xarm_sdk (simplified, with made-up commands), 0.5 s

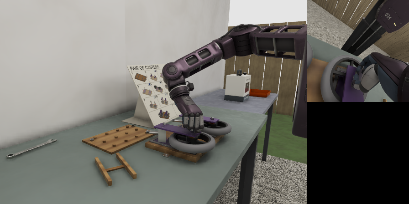R 413 -55 75, 0 -1 -100, -98 18 0, 3, tips 15 27 91, 15 49 93, 5 36 62, -8 34 55, -18 33 50. Base. Camera 18 457 307, 73 -65 -21, -66 -75 1
arm.set_servo_cartesian([413.3, -54.7, 75.1, -179.9, -0.3, -100.3])
arm.set_gripper_position(33)
arm.move_thumb(14.5, 26.5, 90.9)
arm.move_index(15.5, 48.5, 92.8)
arm.move_middle(5.0, 36.0, 62.2)
arm.move_ring(-8.2, 33.7, 55.2)
arm.move_little(-18.3, 33.3, 49.7)
base.move(0.0, 0.0, 0.0)

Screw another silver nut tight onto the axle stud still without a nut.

arm.set_servo_cartesian([414.0, -53.7, 74.2, -179.8, 0.1, -117.4])
arm.set_gripper_position(0)
arm.move_thumb(15.0, 31.1, 88.1)
arm.move_index(17.2, 41.1, 88.2)
arm.move_middle(5.0, 36.0, 59.7)
arm.move_ring(-8.2, 33.7, 53.2)
arm.move_little(-17.3, 33.3, 47.7)
base.move(0.1, -0.1, 0.0)
